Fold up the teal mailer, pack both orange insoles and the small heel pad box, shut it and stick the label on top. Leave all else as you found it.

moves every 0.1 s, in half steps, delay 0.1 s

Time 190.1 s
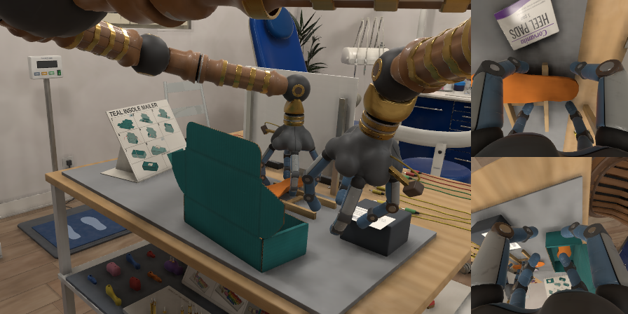C517 R549582438484594530406476524069t500455679i545500679m500544679r456500679e557487316 L542612557500600500499500600110t500564679i565500679m500435679r435500679e440520542

Lt500488500i501500500m500500499r512500500
Lt500488500m501497500r512500500
Lt500488500r512500500
Lt500498500i498499500m501502500r501500500
Lt500496498i489499498m501511498r508502497
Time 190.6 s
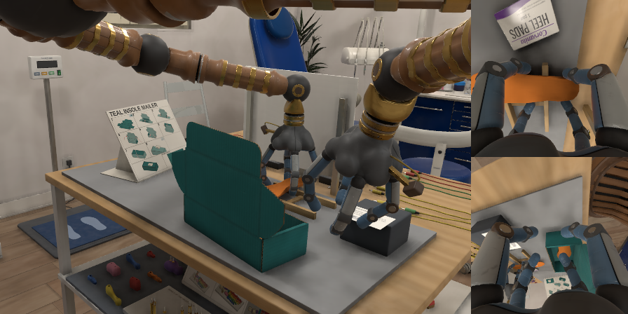C517 R549582438484594530406476524069t500455679i545500679m500544679r456500679e557487316 L542612557500600500499500600092t500548680i564500679m500437679r449498680e440520542

Lt500492496i481500496m500519496r516503494
Lt500487495i478499495m500522495r521503493
Li481498496m501518496
Lt500489496i486496497m503513497r518504494
Lr517505494
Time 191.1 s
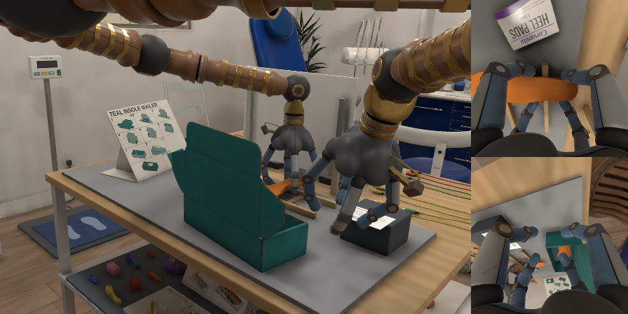C517 R549582438484594530406476524069t500455679i545500679m500544679r456500679e557487316 L542612557500600500499500600076t500544677i553503677m497448677r454498677e440520542

Lm504509498r516506495
Lm503509498r515507495
L497488501
L497470501
L496442498
L496412495i493498498m501506498r512505495e500458513
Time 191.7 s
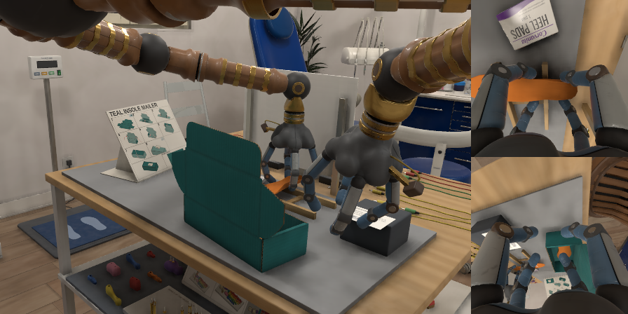C517 R549582438484594530406476524069t500455679i545500679m500544679r456500679e557487316 L542608557500600500499500600071t500542676i549501677m499451677r458500677e439517543

L491408486500506500500e496454516
L485432468497518501500
L483460450497530501500i493500499m500505499r511505496
L480478442497536501500
L480488435496538503500
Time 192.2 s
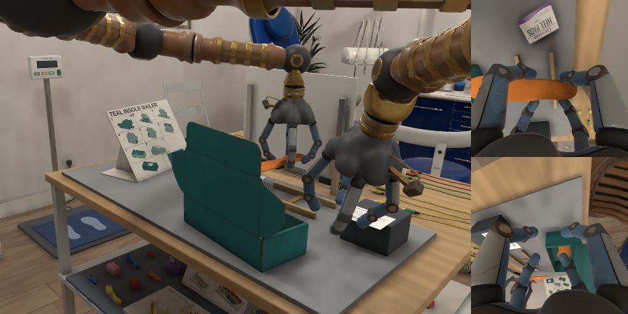C517 R549582438484594530406476524069t500455679i545500679m500544679r456500679e557487316 L539590549501600500516500599069t500541676i548501676m499453676r459501676e434510548

L478492434496536503500e495500502
L478492434497536501500e496496503
L478490434497538501500i496499499m500503499r511506496e497500501
L478490434497538501500e500500500
L478492434496536500500e503500499
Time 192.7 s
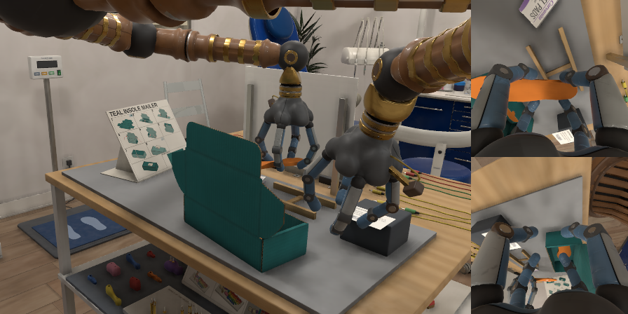C517 R549582438484594530406476524069t500455679i545500679m500544679r456500679e557487316 L534588530500600499550501587068t500541676i547502677m498453676r459502676e431509550

L477492436496536500500
L477494436497538501500
L478494434497538501500t499493498i497500499r512506496
L479494433496538503500
L478496434496536503500
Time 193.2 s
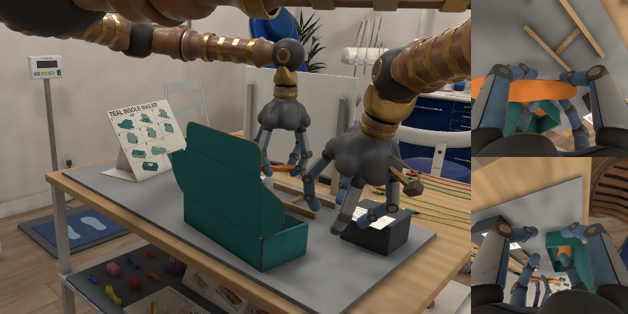C517 R549582438484594530406476524069t500455679i545500679m500544679r456500679e557487316 L528586510498600497579503561068t500541676i547502676m498454676r459502676e431509550

L478498434497536501500e513500493
L478498434497538501500t499493497i497500499m501501500r512506495e515496492
L478498434497538501500e519500490
L476498433497536501500e519500490
L478498434497536501500
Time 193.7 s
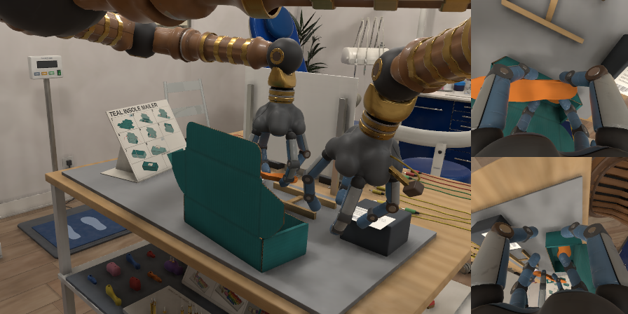C517 R549582438484594530406476524069t500455679i545500679m500544679r456500679e557487316 L523586494497600496594504532067t500540676i546503676m498453676r459502676e435509548

L478498434497538501500
L478500434497538501500t499493497i499500499r512507495
L478500434497536501500
L478498434497536501500
L481498450498528499500
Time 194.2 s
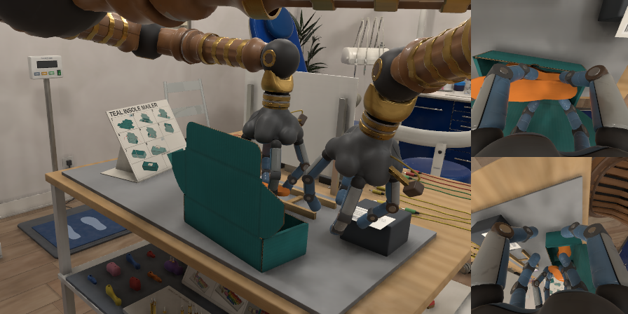C517 R549582438484594530406476524069t500455679i545500679m500544679r456500679e557487316 L517586476495600496600505497067t500540676i546503676m498453676r459502676e441510544

L490500477498514499500
L496500495
hold
hold
L494522499490498493500t499493497i499500500m499501499r513507495e477520510
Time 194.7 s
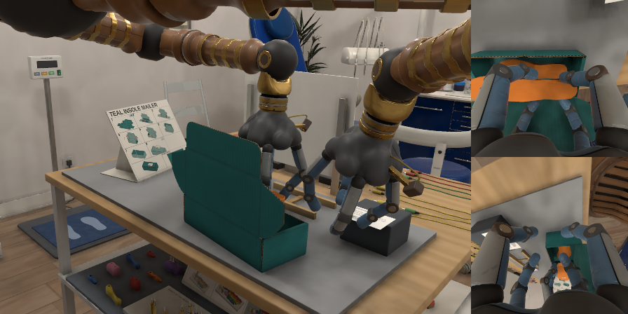C517 R549582438484594530406476524069t500455679i545500679m500544679r456500679e557487316 L515587471495600496599505488067t500540676i546503676m499453676r459502676e441510543

L490546497482498486500
L488550498481498485500
L489544499482498486500
L490540497484500487500t499492497i499499500m502506499r512506495
L493532496488500489500
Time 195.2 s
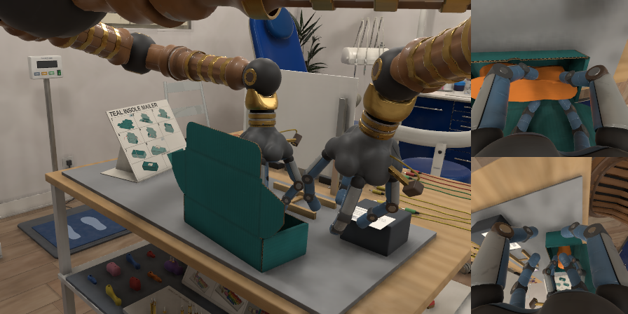C517 R549582438484594530406476524069t500455679i545500679m500544679r456500679e557487316 L514598470505598481599493489067t500540676i546503676m498454675r460502676e427523548

L496518500493498492500t499493498m503502500r511507496
hold
hold
Lt499493497m501502499
Lt499495498i499499500m500501499r508504497
Lt500498499m500501500r503502499
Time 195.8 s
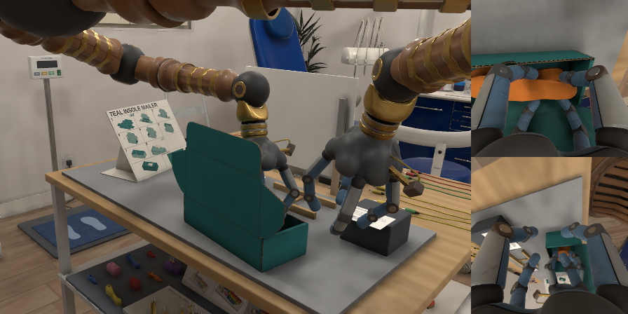C517 R549582438484594530406476524069t500455679i545500679m500544679r456500679e557487316 L514601469510597477599488490065t500540676i547503676m499455675r460501676e424527548

Lt500501500i501500500m500499500r499500500
Li502500500m500499500r499501500
Lt500502500i503500500m501498500r499501500
Lt500502500i504500500m501497500r498501500
Lt500508501i508499501m501492501r492502501
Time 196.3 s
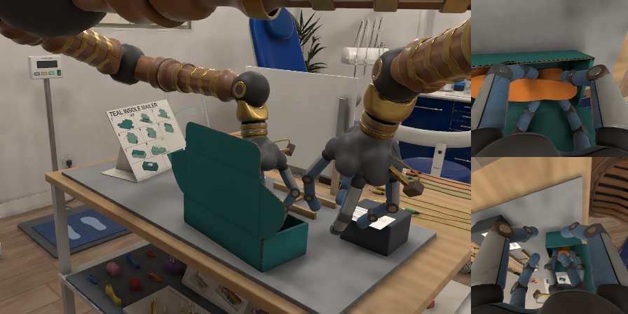C517 R549582438484594530406476524069t500455679i545500679m500544679r456500679e557487316 L514601469510597477599488490070t500543676i548503676m498453676r457500676e423527548

Lt500516502i515498502m501485502r484501502
Lt500515502i517497502m501483503r485500502
Lt500509501i517498502m501483502r491499501
Li514499501m500487501
Li511501501
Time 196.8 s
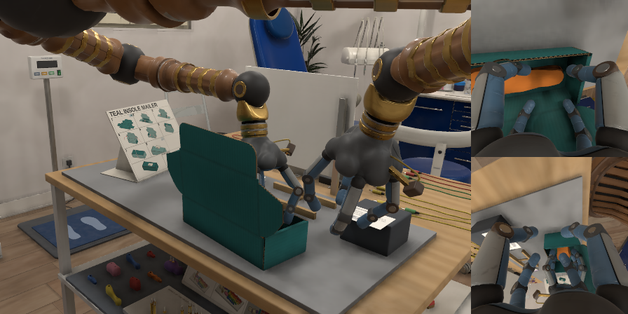C517 R549582438484594530406476524069t500455679i545500679m500544679r456500679e557487316 L514601469510597477599488490104t500559678i565497679m502435679r442500678e424527548

hold
hold
Li505503500m497495500
Lt500496501i497503500m497502501r504500501
Li490503499m498510500
Lt500496500i488503499m498512500r504500500
